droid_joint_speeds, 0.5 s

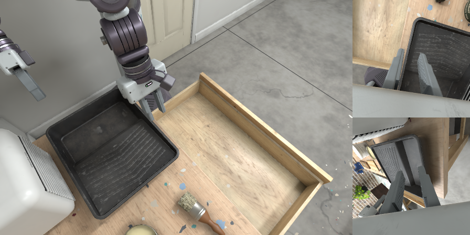R joints 97 38 -91 118 -57 -17 -148, 557 -49 307, 46 45 -77, -55 -54 -64, 29. L joints 121 30 -125 95 -75 6 15, 591 290 318, 24 24 -94, 71 -70 1, 29. Torso joints 728. Camera 866 361 785, -50 -3 -86, -8 100 0

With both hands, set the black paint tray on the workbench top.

done
